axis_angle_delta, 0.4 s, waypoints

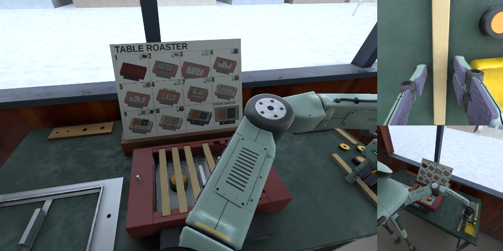R 432 -584 20, 0 0 -100, -9 -100 0, 38. Base. Camera 239 -14 478, 75 -13 -65, -17 -99 0

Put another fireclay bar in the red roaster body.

position: 0.0 0.0 0.1; rotation: -0.66 0.08 -0.75 0.4; gripper: 0.8
base: 0.0 0.0 0.0
